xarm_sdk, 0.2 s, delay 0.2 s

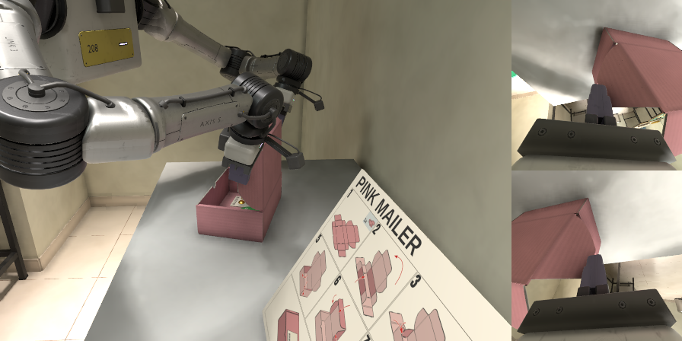R 436 -162 186, -24 28 -93, -10 -96 -26, 0. L 445 183 188, -26 -26 -93, 4 -96 26, 0. Base. Camera 616 -825 483, -20 90 -38, 98 22 0
right.set_servo_cartesian([436.0, -161.7, 186.2, -164.4, 15.1, -1.6])
right.set_gripper_position(0)
left.set_servo_cartesian([445.5, 182.8, 188.2, 164.2, 14.9, -1.8])
left.set_gripper_position(0)
base.move(0.0, 0.0, 0.0)

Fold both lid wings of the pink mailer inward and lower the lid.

right.set_servo_cartesian([479.3, -152.9, 193.7, -170.8, 15.0, -1.6])
left.set_servo_cartesian([489.3, 171.7, 194.7, 170.6, 15.0, -1.7])
base.move(0.0, -0.1, 0.0)
